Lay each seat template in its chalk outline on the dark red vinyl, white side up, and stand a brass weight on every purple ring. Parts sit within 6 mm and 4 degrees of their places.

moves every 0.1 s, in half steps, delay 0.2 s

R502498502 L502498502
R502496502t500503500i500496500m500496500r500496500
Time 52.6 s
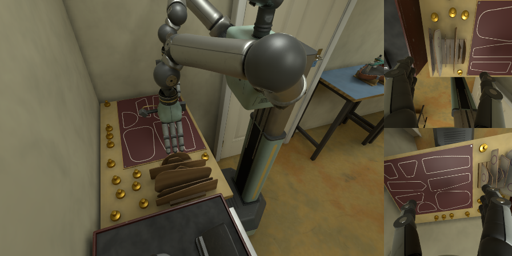C543 R478627460500600500524500403126t500425645i523574647m500574647r477574647e485535532 L485630384501600499476501597126t500576645i523426647m500426647r477426647e539540335

R502492502t500507500i500493500m500493500r500493500
R502492502t500510500i500491500m500491500r500491500
Rt500510500i500490500m500490500r500490500
Rt500509499i500490499m500490499r500490499
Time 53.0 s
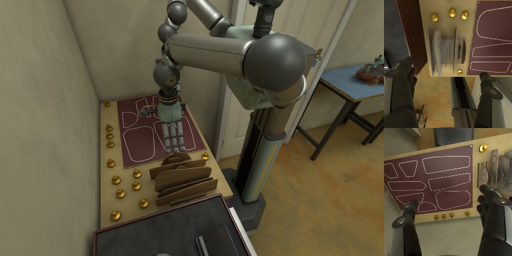C543 R478626460501600500524500403117t500431646i523566647m500566647r477566647e486534532 L485630384501600499476501597126t500576645i523426647m500426647r477426647e539540335

R502498500t500507499i500490499m500490499r500490499
Rt500506500i500490500m500490500r500490500
Rt500506500i500489500m500489500r500489500
Rt500507500i500489500m500489500r500489500
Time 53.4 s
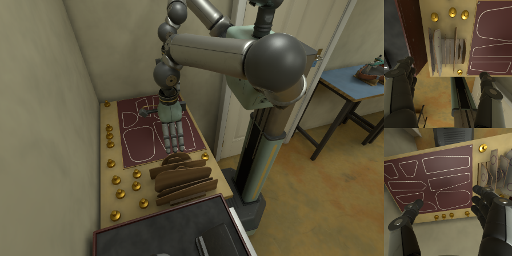C543 R478626460501600500524500403095t500441645i523553646m500553646r477553646e486534532 L485630384501600499476501597126t500576645i523426647m500426647r477426647e539540335

R502494502t500509500i500489500m500489500r500489500 L502494502
R502482502t500509500i500489500m500489500r500489500e500484498 L502482502e496484500
R502466502t500510500i500488500m500488500r500488500e498466498 L502466502e496466500
R504454502t500510500i500488500m500488500r500488500e498456498 L504454502e498456500
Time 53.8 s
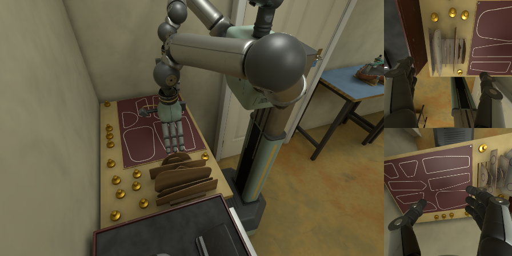C543 R478624460501600500524500403074t500449645i523540647m500540647r477540647e486533532 L485628384501600499476501597126t500576645i523426647m500426647r477426647e539539335

R504446502t500510499i500488500m500488500r500488500e502454500 L504446500e500454502
R502446502t500509500i500488500m500488500r500488500e502456500 L502446500e500456502
R502454502t500510500i500488500m500488500r500488500e500460498 L502454502e496458502
R502460502t500511500i500488500m500488500r500488500e498462498 L502460502e494460503
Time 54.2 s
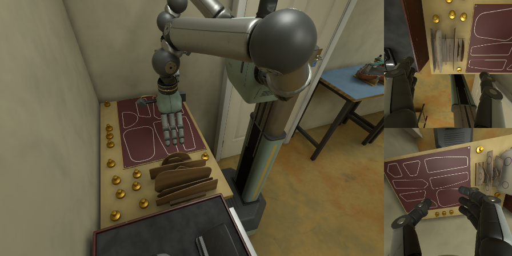C543 R478613460501600500524500403049t500460645i523526647m500526647r477526647e486523533 L485617383501600499476501597126t500576645i523426647m500426647r477426647e540528335

R502460500t500512500i500495500m500495500r500495500e498462496 L502460502e496460502
R502462500t500512500i500495500m500495500r500495500e498462496 L502462502e496462500
R502460502t500513500e498462498 L502460502e496462500
R502458502t500512500i500498500m500498500r500498500e498460498 L502458502e496460500
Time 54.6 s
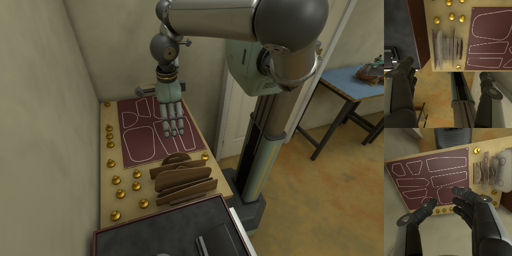C543 R478605460501600500524500403027t500472645i523516647m500516647r477516647e486514532 L485609384501600499476501597126t500576645i523426647m500426647r477426647e540520335

R502464502t500505498i500497499m500497499r500497499e496462496 L502464502e494462501
R502478502t500501500i500499500m500499500r500499500e494472497 L504478502e492472501
Rt500503500i500501500m500501500r500501500
Rt500506498i500498499m500498499r500498499
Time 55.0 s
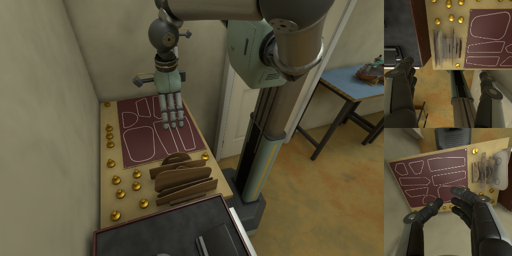C543 R478598460500600500524500403015t500481644i523513646m500513646r477513646e486506532 L485602384501600499476501597126t500576645i523426647m500426647r477426647e539512335

Rt500512496i500494498m500494498r500494498
Rt500501500i500501500m500501500r500501500
L502496502
R504498502t500496502 B500500502
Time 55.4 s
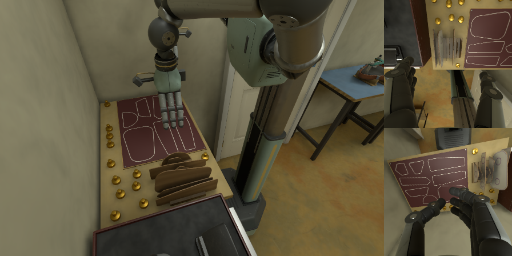C543 R477598460501600500524500403005t500488643i523510645m500510645r477510645e486506532 L485602383501600499476501597126t500576645i523426647m500426647r477426647e539512335

B500501512
B501503527
B501505543
B501506555
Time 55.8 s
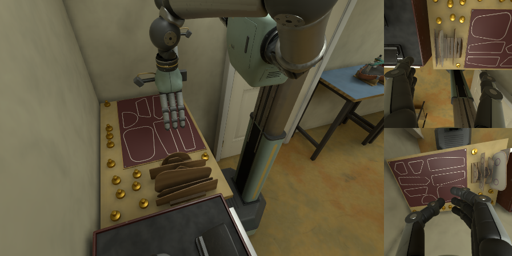C543 R477598456501600500528500404012t500485644i523514646m500514646r477514646e483506528 L488601380501600499473501596126t500576645i523426647m500426647r477426647e544512333

B501507564
B501507569
B501507570
B501507568
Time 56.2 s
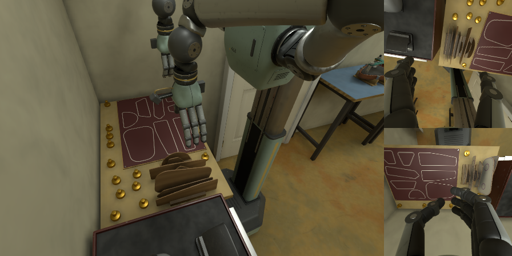C543 R480598433501600501545500411012t500484645i523514646m500514646r477514646e472506506 L504602360501600500455501590126t500576645i523426647m500426647r477426647e568512325

B501507561
B501505549
B501504536
B500502521
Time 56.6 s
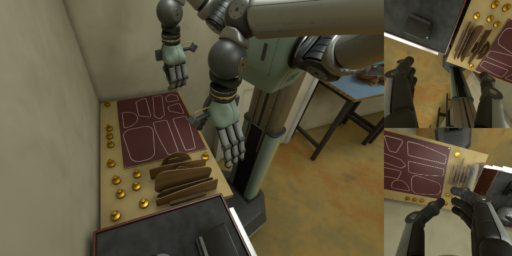C543 R487597412500600501561500421012t500484645i523514646m500514646r477514646e465506482 L524602345501600500440500580126t500576645i523426647m500426647r477426647e592512322

hold
hold
hold
hold
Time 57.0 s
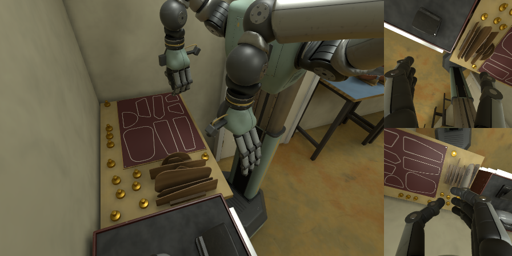C543 R488598409500600501564500423012t500484645i523514646m500514646r477514646e464506478 L528602343501600500437501578126t500576645i523426647m500426647r477426647e597512322

hold
hold
hold
hold
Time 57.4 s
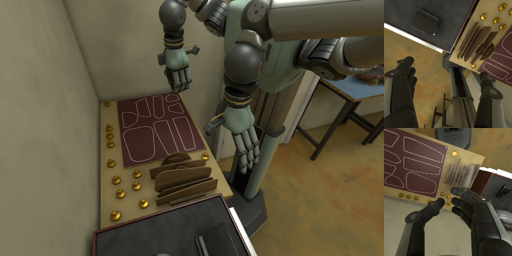C543 R488598409500600501564500423012t500484645i523514646m500514646r477514646e464506478 L527602343501600500437501578126t500576645i523426647m500426647r477426647e597512322

hold
R500528504496504496500 L523500490
R498562504489510493500 L548504473
R498594502483514488500 L568512459
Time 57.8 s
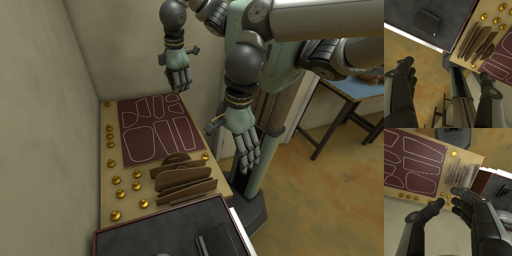C543 R488600409501600499563499422012t500484645i523514646m500514646r477514646e463508478 L529602342501600500437501578126t500576645i523426647m500426647r477426647e599512322

R498614500478520484500e443590534 L580522452
R496624502474524482500e450598541 L584532452
R496624504472524485500 L582540454
R496622504473522487500 L576548459
